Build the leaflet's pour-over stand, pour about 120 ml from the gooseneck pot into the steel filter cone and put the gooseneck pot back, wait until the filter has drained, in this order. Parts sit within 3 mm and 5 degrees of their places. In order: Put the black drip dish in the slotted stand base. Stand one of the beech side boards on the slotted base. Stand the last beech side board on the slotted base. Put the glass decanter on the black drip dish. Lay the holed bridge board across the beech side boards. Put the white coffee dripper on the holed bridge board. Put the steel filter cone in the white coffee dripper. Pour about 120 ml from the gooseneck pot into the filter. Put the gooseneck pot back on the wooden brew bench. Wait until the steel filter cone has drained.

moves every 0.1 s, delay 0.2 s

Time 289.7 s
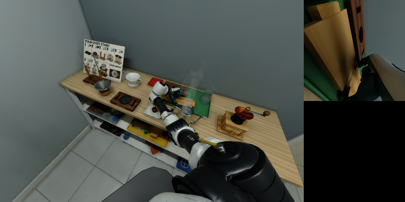C547 R555651397564571470542500591053t514501625i515596626m507544566r490542559l478540554e534614312 E465544

Rt501524500i501476501
Rt501525500i501474501m500500499l500500499
Rt501527500i501473501
hold
Rt501528499i502471501m500500499r499500499l501500499
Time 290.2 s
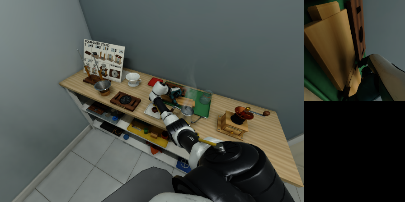C547 R555651397564571470542500591054t514502625i515596626m507545564r490543557l478541552e534614312 E465544

R500495498
R500489498
R499479499
R497469499501500501500
R489462499502500503500
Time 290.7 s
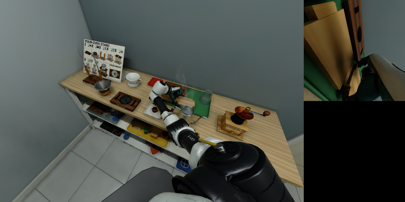C547 R555648397564571470542500591053t514502625i516596626m507545563r489542557l478541551e534614312 E465544

R479460499504500506500
R469459500505500510500
R461460500507499513500
R458462500507499513500
R456463500508499514500
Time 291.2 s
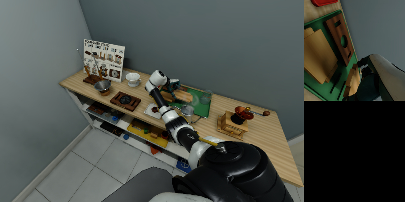C547 R545631398556579475542499591053t514502625i516596626m507545563r489542557l478541551e533612314 E465544

R456465500507499514500
R454467500508499515500
R452473500507500515500
R450479500507500515500
R448484500508499514500
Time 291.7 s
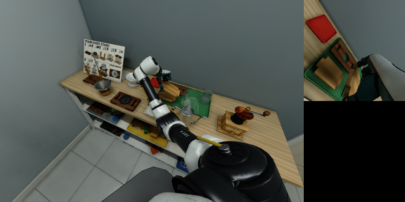C547 R522615399535593487540497591053t514502625i516596626m507545563r489542557l478541551e522608316 E465544

R447489500508499514500
R447494500508499514500
R446497500508499515500t502528499i500470500m500500499r500501499l500501500
R446498500508499515500
R446498500507499515500
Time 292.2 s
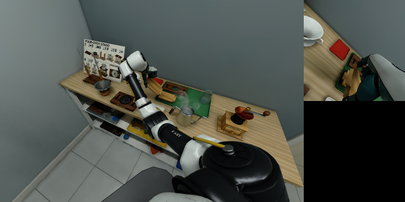C547 R495610400511599500540496592053t514502625i516596626m507545563r489542557l478541551e508604314 E465544

R446499500507499514500
R446498500508499514500
R446498500508499514500
R446498500508499515500
R446499500508499515500
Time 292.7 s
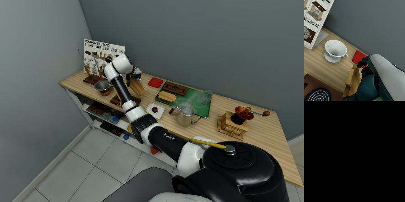C547 R468610401486598512540494591053t515502625i515596626m507545562r490543556l478542551e496602309 E465544

R446500500508500515500
R450501500508500514500
R454505500507499514500
R466509499506499512500
R483512499505499508500
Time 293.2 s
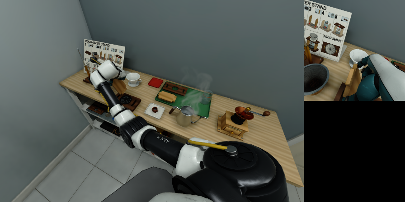C547 R443611402465591523541493591053t515502625i515596626m507545562r490543556l478542551e487599303 E465544

R495510498503500505500
hold
Rt500528499
R500498499
hold
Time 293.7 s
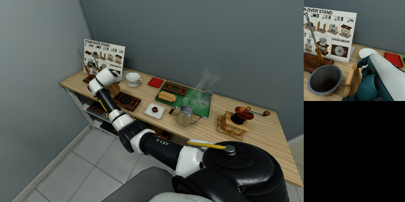C547 R433615402453584528541493591053t515502625i515596626m507545562r490543556l478542551e486601300 E465544

hold
R501498499
R501498499498500501500
R502499499496500502500
R502499499495500503500
R501499499495500502500
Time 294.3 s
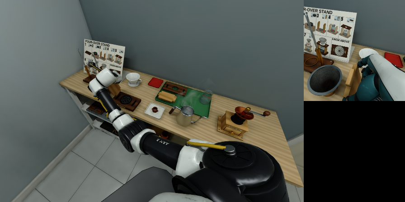C547 R433616402453584527541494591053t514502625i515596626m507545562r490543556l478542551e486601300 E465544

R501499498496500502500
hold
hold
R500497499
hold
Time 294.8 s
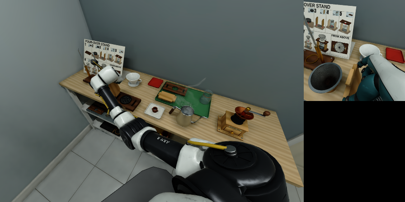C547 R434616402450584521541502591053t514502625i515596626m507545562r490543556l478542551e487600302 E465544

hold
R500501499499501500500
R500503499498502500500
R500504500497502500500
R500504500497501500500
R499504499498501500500
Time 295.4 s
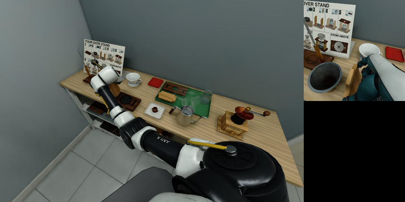C547 R434617402450584521542503591053t514502625i515596626m507545562r490543556l478542551e487600303 E465544

R498504498
R497502497
R497502497t500528499i503470501
R502501496501500504500
R508501495502500508500
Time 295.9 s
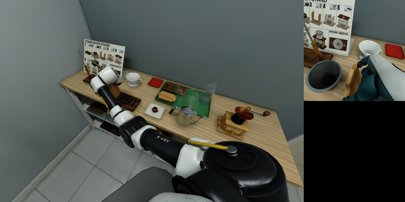C547 R434620402450585519544506590053t514502625i515596626m507545562r490543556l478542551e487599303 E465544

R514503496502500511500
R516505498501500512500
R514507499500500512500
R511509499500500509500
R506505499500500505500
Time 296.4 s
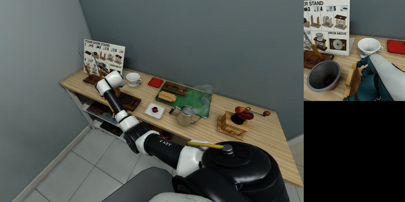C547 R437622401439577521543510590053t513502625i517596626m507545562r490543556l478542551e492606300 E465544

Rt502528499i500470500
hold
hold
Rt501514501i500485502
Rt500501500i501500500
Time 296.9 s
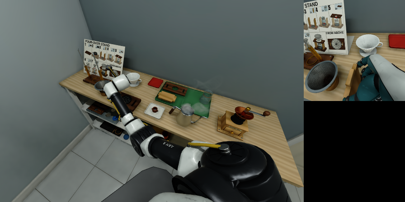C547 R440624401433571520542514590053t513502625i516596626m507545562r490543556l478542551e496610299 E465544

Rt500498500i501502500
Rt500496500i501504499
Rt500490499i500506499m500499503r500499502l500499501
Rt501489498i499506498m500499507r500500504l501498505
Ri499504499m500498507r500499504l500499503
Rm500500506r501497504l501498504
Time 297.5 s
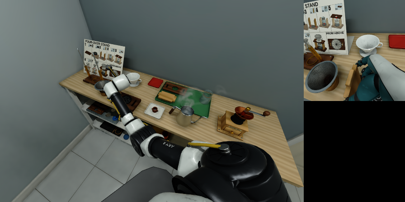C547 R440624401433571520542514590065t513493624i516603625m507544564r490543557l478542552e496610299 E465544

Rt501499500m500500505r500498504l501498503
Rr500499505l501499504
Rt501500500l500500502
Rl500500502
Rm500500501r500500501
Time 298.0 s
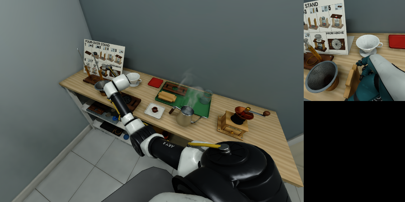C547 R440624401433572520542514590071t515488623i516605624m507543573r490540564l479539558e496610300 E465544

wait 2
R502493498
R507486497
R515478496500500499500
R524476496499500496500
R536484499497499491500
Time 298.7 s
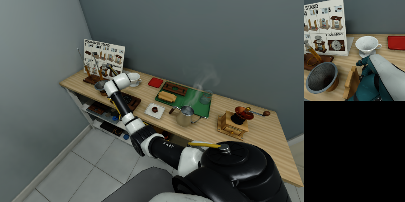C547 R442621401433572520542514590071t515488623i515605624m507543574r490540566l479539560e497610300 E465544

R545497503495499486500
R551507506494499482500
R552511507494499481500
R552512507494498481500
R552513507494498481500
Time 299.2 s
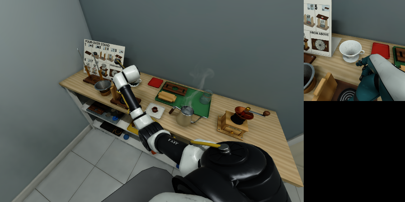C547 R463619402449585515544511589071t515488623i515605624m507543574r490540566l479539560e504611305 E465544

R552513507494499481500
R551513507494499481500
R552513507493499481500
R552513508493499480500
R552514508494499481500
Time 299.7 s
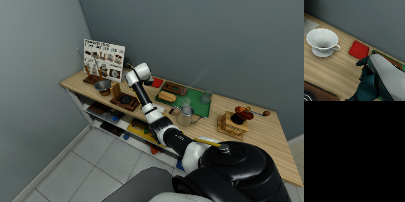C547 R490627406479598504544506590071t515488623i515605624m507543574r490540566l479539560e515610312 E465544

R551514507495498481500
R549513506495498482500
R544511505495499483500
R531508504496500488500
R520505502498500492500
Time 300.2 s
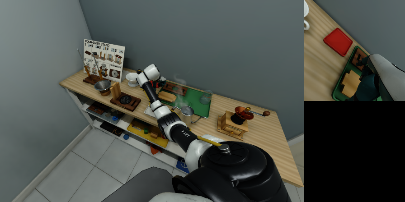C547 R516635410511599494542501591071t515488623i515605624m507543574r490540566l479539560e523608316 E465544

R509501500
hold
hold
hold
hold
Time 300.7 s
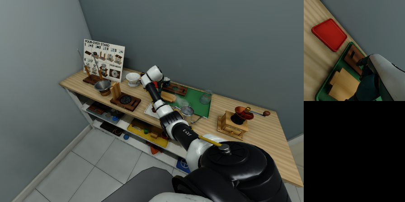C547 R524637411520598491542500591071t515488623i515605624m507543574r490540566l479539560e526607318 E465544

Ri501500500m499500504
R500498499i504501500m498505522
Ri506501500m498527543
Ri507502500m501552544
Ri504501500m502552526
Rm501537507
Rm500517500
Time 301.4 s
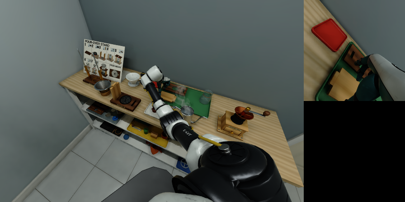C547 R524637412520598491542500591077t515488623i521604625m505557610r490540566l479539560e526607318 E465544

hold
hold
R500502499t500505501i500495501m500496499
R500508499500499499500
R499516499m500496500
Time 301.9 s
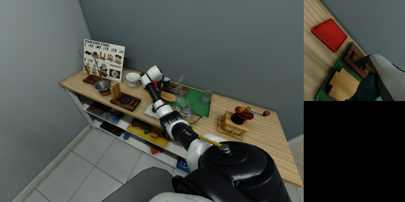C547 R524637412520598491542500591096t515488623i524606624m506606626r490540566l479539560e526607318 E465544

R499521499
R499521498
R500518498
R500513498500500500500
R500509499
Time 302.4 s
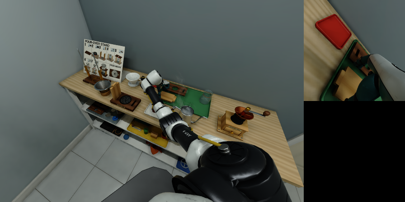C547 R524646412521597491542500591092t515493624i523601625m506601625r490540566l479539560e525608316 E465544

R500504499
hold
Rt501502501
Rt501509501i500494500m500494500
Rt501514501i500488500m500488500
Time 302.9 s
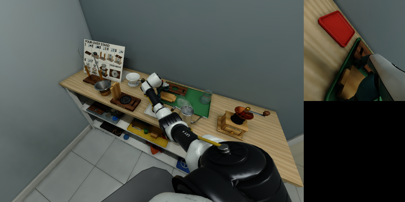C547 R524650412521597490542500591094t514492624i523601625m506601625r490540566l479539560e525608317 E465544

Ri500489500m500488500
Rt501513501i500490500m500490500
Rt501508502i500497501m500498500r500500499l500500499
Rt501517502i500494501m500494500r500500497l501500498
Rt501526501i499491501m500491499l501500497
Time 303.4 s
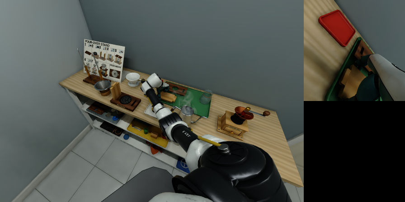C547 R524650412521597490542500591080t514497624i524592625m506592625r490540566l479539560e525608316 E465544

Ri499490500r500500497
Rt501524500i499489500m500490499r500500497l501501497
Rm500489499r500500497
Rr500500497l500501498
Rr500501497l500500498
hold
